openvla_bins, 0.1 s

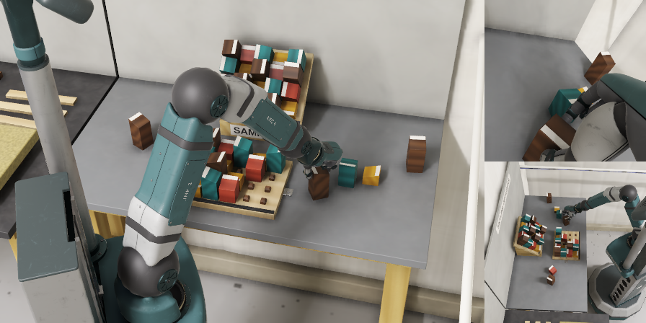R 187 23 1760, -8 56 83, 90 -32 31, 24, tips 16 20 124, 15 72 125, 6 45 63. Base. Camera 1270, -4 -75 -66

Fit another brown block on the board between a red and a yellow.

128 127 128 117 122 114 22 128 128 128 128 128 128 128 128 128 128 128 128
